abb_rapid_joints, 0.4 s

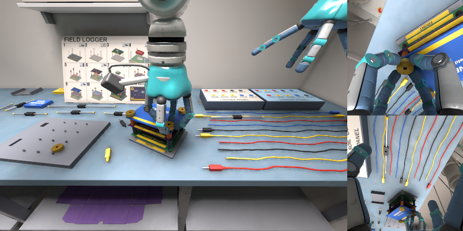R joints 76 70 -67 98 -78 85 78, 472 -300 205, -2 15 -99, -82 56 10, 116, tips 0 -65 123, 96 0 109, 0 65 123, -96 0 109. L joints 102 24 -101 101 -82 62 168, 368 11 102, 0 0 -100, 26 97 0, 23, tips 0 18 122, 18 0 122, 0 -18 122, -18 0 122. Torso joints 502. Base. Head 0 34. Camera 165 0 264, 82 0 -57, 0 -100 0
T_ROB_R: MoveAbsJ [75.5,69.9,-66.6,97.9,-77.8,85.3,78.3], vmax, fine, tool0;
T_ROB_R: g_MoveTo 115.9;
T_ROB_R: Set_thumb [0.0,-64.6,123.4];
T_ROB_R: Set_index [96.0,0.0,108.6];
T_ROB_R: Set_middle [0.0,64.7,123.0];
T_ROB_R: Set_ring [-96.0,0.0,108.6];
T_ROB_L: MoveAbsJ [102.0,24.2,-100.8,101.4,-81.7,61.7,168.0], vmax, fine, tool0;
T_ROB_L: g_MoveTo 22.9;
T_ROB_L: Set_thumb [0.0,18.0,122.2];
T_ROB_L: Set_index [17.7,0.0,121.7];
T_ROB_L: Set_middle [0.0,-18.3,121.7];
T_ROB_L: Set_ring [-18.1,0.0,121.9];
Set_torso [502.0];
Set_base [0.0,0.0,0.0];
Set_head [0.1,34.4];

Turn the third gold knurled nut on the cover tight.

T_ROB_R: MoveAbsJ [75.6,69.9,-66.6,97.9,-77.8,85.3,78.3], vmax, fine, tool0;
T_ROB_R: g_MoveTo 115.7;
T_ROB_R: Set_index [96.1,0.0,108.5];
T_ROB_R: Set_middle [0.0,64.4,122.9];
T_ROB_R: Set_ring [-96.1,0.0,108.5];
T_ROB_L: MoveAbsJ [101.8,24.3,-100.6,101.3,-81.6,62.0,165.4], vmax, fine, tool0;
T_ROB_L: g_MoveTo 6.1;
T_ROB_L: Set_thumb [0.0,9.6,117.5];
T_ROB_L: Set_index [4.0,0.0,114.9];
T_ROB_L: Set_middle [0.0,-4.6,114.8];
T_ROB_L: Set_ring [-4.3,0.0,115.4];
